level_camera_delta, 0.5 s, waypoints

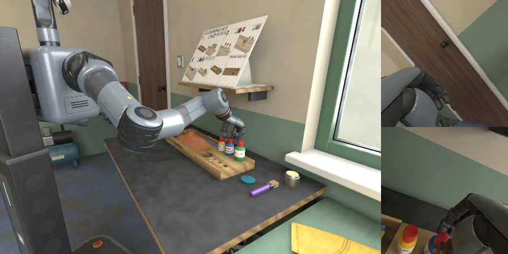R 170 307 836, -7 97 21, 94 0 33, 14, tips 17 30 124, 25 60 125, 6 60 124, -14 42 56. L -493 324 1233, 12 86 49, -21 50 -84, 25, tips 17 -26 123, 25 -67 124, 6 -67 124, -14 -67 121. Camera 417, 0 29 96, 100 1 0

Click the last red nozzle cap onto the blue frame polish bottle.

R500504500500501500487t500499500i500500500r500500500 L500500500500500500499t500500500i501499500m500500500r500500500
